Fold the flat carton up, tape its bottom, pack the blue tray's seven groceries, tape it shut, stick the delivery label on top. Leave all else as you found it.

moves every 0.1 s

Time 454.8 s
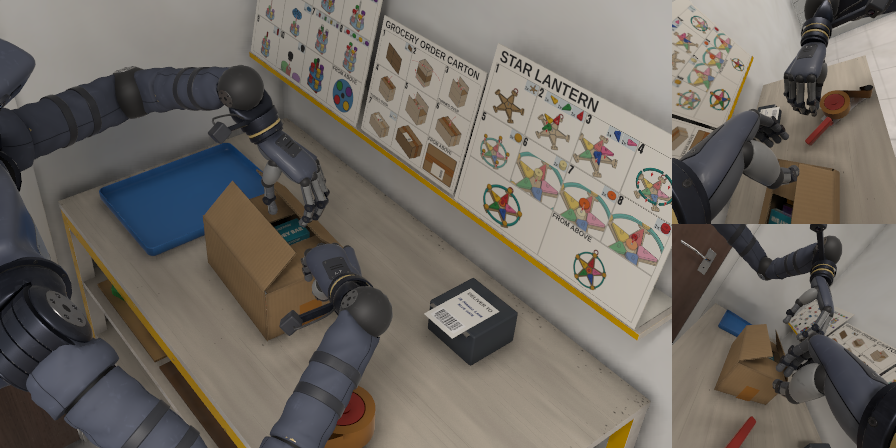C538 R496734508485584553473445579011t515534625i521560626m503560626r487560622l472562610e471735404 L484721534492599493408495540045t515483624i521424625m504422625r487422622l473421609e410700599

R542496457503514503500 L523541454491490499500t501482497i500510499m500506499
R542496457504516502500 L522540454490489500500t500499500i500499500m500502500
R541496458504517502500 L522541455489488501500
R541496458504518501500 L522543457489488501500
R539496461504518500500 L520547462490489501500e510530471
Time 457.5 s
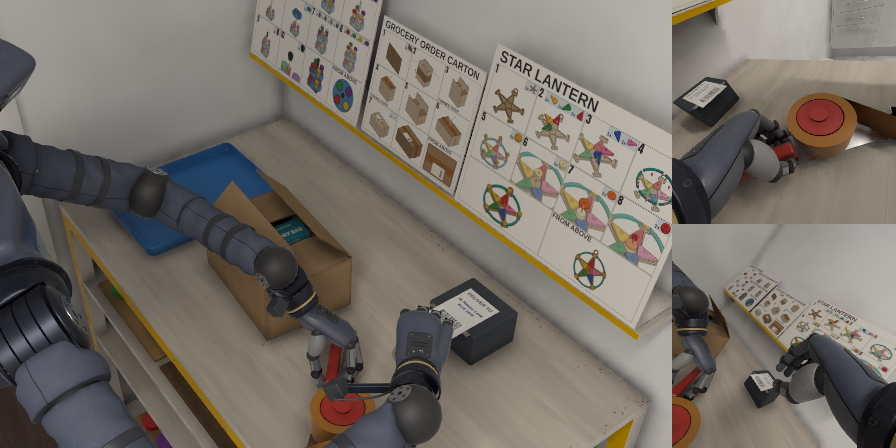C538 R530730474510577563513436575011t515534625i521560626m503560626r487560622l472562610e460729384 L500783500496594466401500512019t515472625i521437626m504437626r487438623l473436609e416735572

Lt501493498i500504499m500502499r500503499l500505500
Lt502477491i499512496m501506497r501505498
Lt504461482i499518492m501509495r501506498
Lt505459479i499519491m501510495r501506498l500502499
Lt505459480i499521491m500511496l500503499
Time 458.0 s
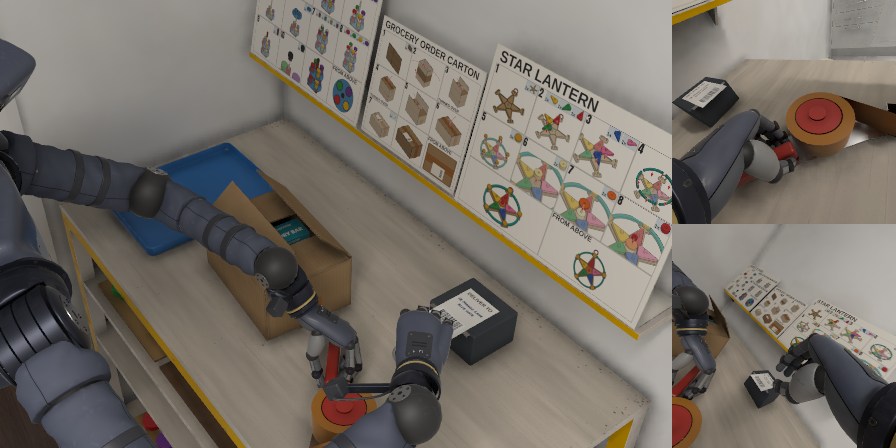C538 R530731474510577563513436575011t515534625i521560626m503560626r487560622l472562610e460729384 L500783500496594466401500512016t516470624i520439625m504439625r488440622l472440609e416735572

Lt504460480
Li500522491l501501500
Lm501511495r500506498l501501500
hold
L501499500501500500500i503523490
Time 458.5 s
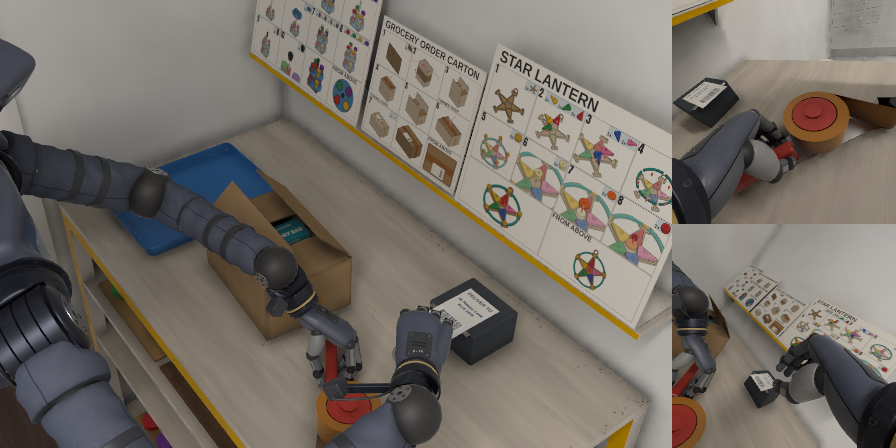C538 R530730474510577563513436575011t515534625i521560626m503560626r487560622l472562610e460729384 L500783500496594466401500512015t516469624i517438625m504440625r487441622l473442609e416735572

L503492500505503499500
L507483499510508498500
L508474498515512497500t502461480l500501500
L507467500519515496500t500462481i501525490e521464496
L501465504521517494500e516463502
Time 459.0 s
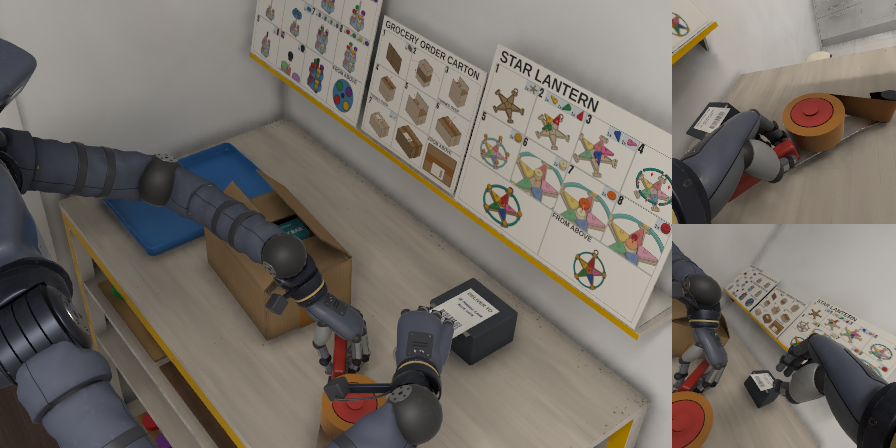C538 R530731474510577563513436575011t515534625i521560626m503560626r487560622l472562610e460729384 L504773501496599487404500528015t519468623i519436626m504439625r487442622l473443609e424724571

L494465508520518492500t498464482i501527489e509468509
L486469510519518490500e503474514
L482471509519517489500e500474516
L479473502518517488500t497465483m500512495
L478475494517517488500
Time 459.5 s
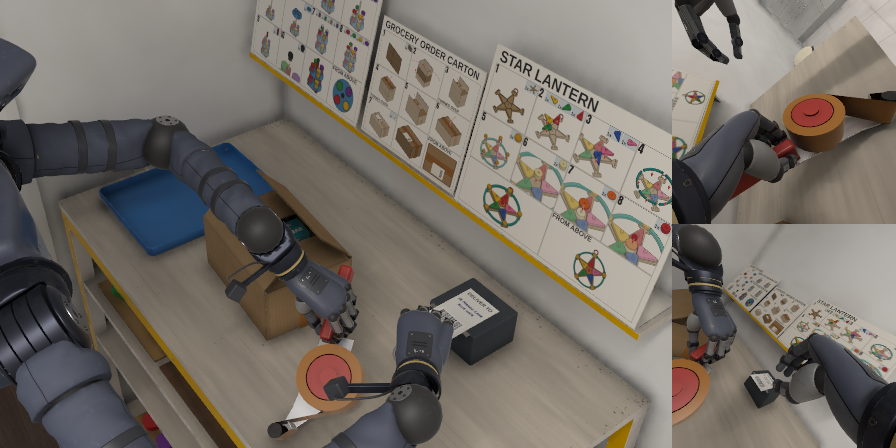C538 R530731475510577563513436575011t515534625i521560626m503560626r487560622l472562610e460729384 L497757506517596522419501558015t519467623i519436626m504439625r487442622l473443609e426709577

L477478487517517487500
L477480480516517486500t496466484i500526489r501505498l500501500
L476483474514518485500
L475484471513517484500t495467484m501511495
L474482472511516484500t495466484i499524490r501504498
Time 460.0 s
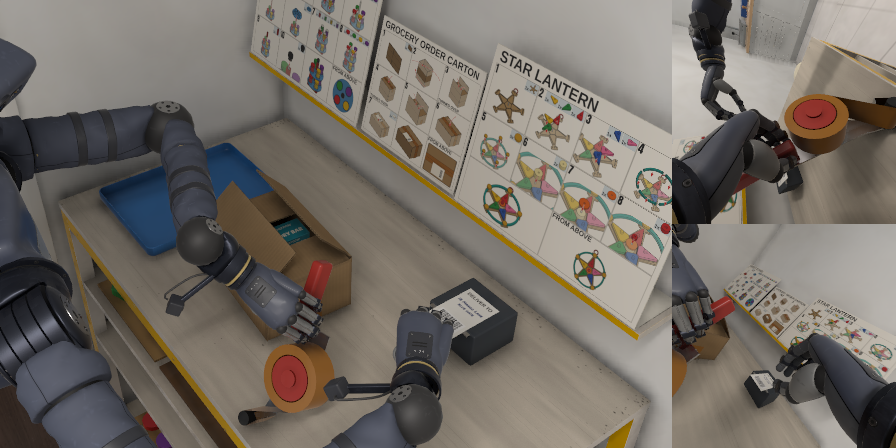C538 R530731474510577563513436575011t515534625i521560626m503560626r487560622l472562610e460729384 L486746496551578537441500581015t517469624i521438626m503439625r488442622l473443609e428702575

L475476476509515485500t495466484i499522491m501510495
L481460487507511488500i499521491e503474499
Re500500500 L490444500503508490500t496466485r500504498e497464509
L502442519500506489500t496466485i498519492m501509496e485467527
R499500501 L511448535497504489500e474476540
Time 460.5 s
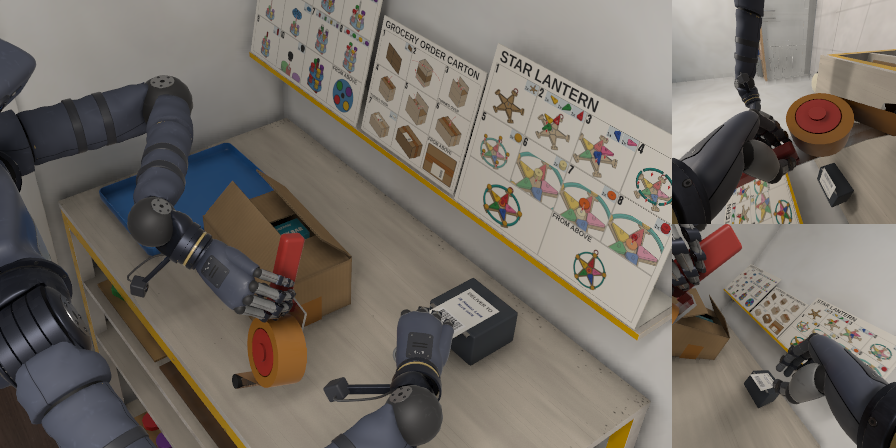C538 R530731474510576564513436575011t515534625i521560626m503560626r487560622l472562610e460729384 L480723492575558532459503591016t515470624i522439625m504440625r488440622l472442609e427689579

L517450543497502488500t497464484r500504499l501503499
L518451543497500488500
L518453542498497489500t498463483i499520492l502503499
L518453540499495490500
L519452540501493491500e479481516
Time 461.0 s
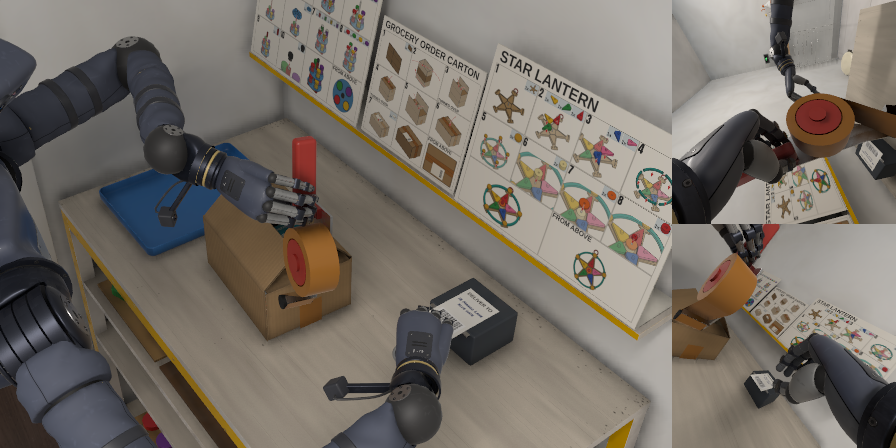C538 R530731474510577563513436575011t515534625i521560626m503560626r487560622l472562610e460729384 L490697515585543531459515590016t514470624i520439625m504440625r487440622l473441609e412680596

L518454539501491492500e483480511
L515461533501492494500e487483507
L510471524501493496500e492487503
L505483513e496493501
Le499498500
